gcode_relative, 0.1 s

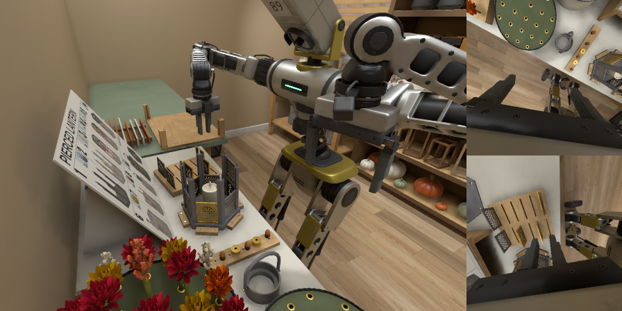R 328 -207 182, 0 0 -100, -100 -9 0, 22. L 306 352 311, 0 0 -100, 22 -98 0, 110. Base. Camera 654 588 546, -43 -76 -48, -87 49 0

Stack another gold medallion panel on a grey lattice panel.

T1 G91 G1 X-1.4 Y-15.3 Z-16.7 A0.4 B0.1 C0.8 S21.8
